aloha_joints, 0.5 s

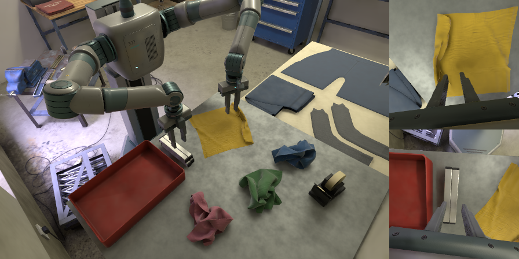R joints 107 38 -111 110 -81 76 -107, 568 -187 78, 0 0 -100, 7 100 0, 42. L joints 114 25 -124 103 -73 64 44, 597 129 67, 1 0 -100, -39 -92 0, 32. Torso joints 659. Base. Camera 1134 -585 887, -51 45 -73, 70 71 -5
[1.985, 0.443, -2.165, 1.798, -1.275, 1.111, 0.776, 0.25, 1.864, 0.666, -1.935, 1.927, -1.421, 1.323, -1.872, 0.33, 0.659, 0.000, 0.000, 0.000]

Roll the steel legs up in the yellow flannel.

[2.023, 0.333, -2.140, 2.002, -1.310, 1.039, 1.034, 0.25, 1.825, 0.498, -1.926, 1.678, -1.378, 1.319, -1.702, 0.27, 0.660, 0.000, 0.000, 0.000]
